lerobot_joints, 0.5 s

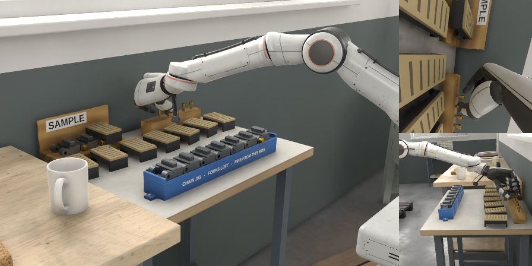R joints -13 53 57 -81 34 9, 961 50 79, 39 -72 -57, 88 48 0, 15, tips 21 41 176, 22 92 178, 9 62 106, -14 57 94, -30 55 84. Torso joints 430. Base. Camera -209 1168 538, 63 -71 -32, -74 -67 2
{"j1.pos": -13.1, "j2.pos": 53.5, "j3.pos": 57.4, "j4.pos": -80.7, "j5.pos": 34.4, "j6.pos": 9.4, "grip.pos": 11, "thumb_x.pos": 21.4, "thumb_y.pos": 40.7, "thumb_z.pos": 176.5, "index_x.pos": 21.8, "index_y.pos": 91.8, "index_z.pos": 178.2, "middle_x.pos": 9.0, "middle_y.pos": 61.8, "middle_z.pos": 105.8, "ring_x.pos": -14.5, "ring_y.pos": 57.2, "ring_z.pos": 93.6, "little_x.pos": -30.1, "little_y.pos": 55.2, "little_z.pos": 84.4, "t1.pos": 429.8, "forward.pos": 0.0, "left.pos": 0.0, "turn_left.pos": 0.0}

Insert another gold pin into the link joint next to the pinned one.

{"j1.pos": -13.2, "j2.pos": 53.9, "j3.pos": 56.7, "j4.pos": -80.5, "j5.pos": 35.1, "j6.pos": 8.9, "grip.pos": 5, "thumb_x.pos": 21.4, "thumb_y.pos": 44.9, "thumb_z.pos": 176.2, "index_x.pos": 22.1, "index_y.pos": 85.6, "index_z.pos": 178.1, "middle_x.pos": 9.4, "middle_y.pos": 61.6, "middle_z.pos": 105.3, "ring_x.pos": -14.6, "ring_y.pos": 57.2, "ring_z.pos": 93.5, "little_x.pos": -30.1, "little_y.pos": 56.2, "little_z.pos": 84.6, "t1.pos": 429.7, "forward.pos": 0.1, "left.pos": 0.0, "turn_left.pos": 0.0}
